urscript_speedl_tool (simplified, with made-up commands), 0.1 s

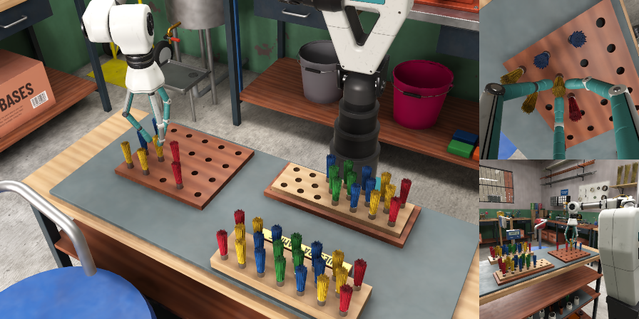R -241 714 971, 0 100 0, 100 0 -4, 22, tips 0 -17 199, 14 8 200, -15 9 199. Base. Camera 1659, -4 63 77, 100 6 0

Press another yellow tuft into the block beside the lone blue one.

speedl(in_tool([0.000, 0.000, 0.000, 0.00, 0.00, 0.00]), a=5)
rq_move(235)
set_thumb([0.000, 0.015, 0.000])
set_index([-0.012, -0.007, 0.000])
set_middle([0.023, -0.013, 0.000])
set_base([0.000, 0.000, 0.00])
